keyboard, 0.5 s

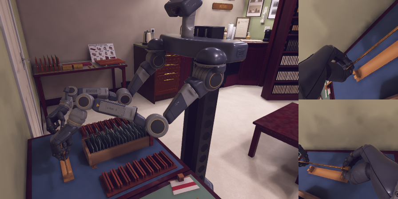R -440 508 789, 43 59 -68, -86 5 -50, 8, tips 15 34 124, 24 58 125, 6 58 125, -10 43 56, -22 42 51. L -336 514 611, 10 98 -18, 87 0 50, 0, tips 15 -44 123, 24 -51 124, 6 -50 124, -10 -42 56, -22 -42 51. Base. Camera 600, 0 39 92, 100 -1 0

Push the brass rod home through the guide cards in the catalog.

R> d39 r58 w21 i2 e4 l5 x8 L> d25 r57 w14 k5 e4 l3
